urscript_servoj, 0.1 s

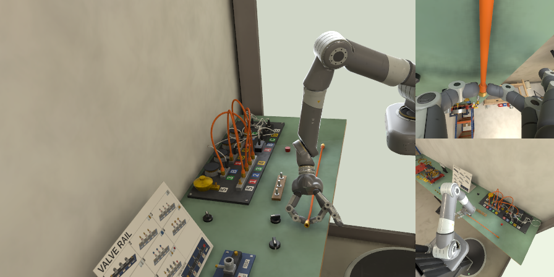R joints -30 55 -10 120 84 60 95, 418 342 26, -11 70 -71, -99 -2 14, 11, tips 0 -21 158, 30 106 170, 0 13 160, -30 105 171. Torso joints 879. Base. Camera 277 1547 1019, 33 -83 -46, -94 -31 -12
servoj([-0.5315, 0.9565, -0.1712, 2.0949, 1.4582, 1.0505, 1.6523])
rq_move(237)
set_thumb([0.000, -0.021, 0.158])
set_index([0.030, 0.106, 0.170])
set_middle([0.000, 0.013, 0.160])
set_ring([-0.030, 0.105, 0.171])
set_torso([0.879])
set_base([0.000, 0.000, 0.0000])

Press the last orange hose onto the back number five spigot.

servoj([-0.5095, 0.9671, -0.1589, 2.0954, 1.4594, 1.0802, 1.6155])
rq_move(255)
set_thumb([0.000, -0.019, 0.157])
set_index([0.030, 0.105, 0.171])
set_middle([0.000, 0.009, 0.158])
set_base([0.000, 0.000, -0.0004])
